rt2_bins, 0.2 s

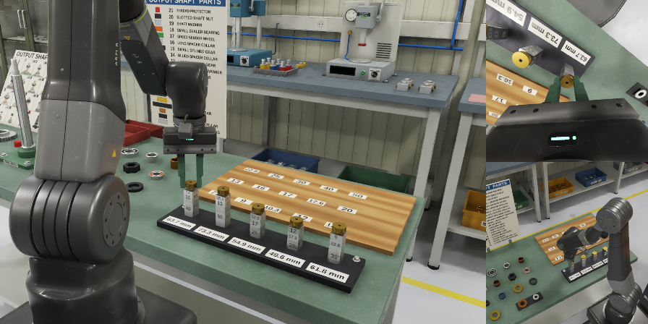R 419 73 86, 0 0 -100, -59 81 0, 25. Base. Camera -263 -441 468, 81 45 -37, 50 -87 2

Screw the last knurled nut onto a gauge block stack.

0 128 128 128 128 128 127 163 128 128 128
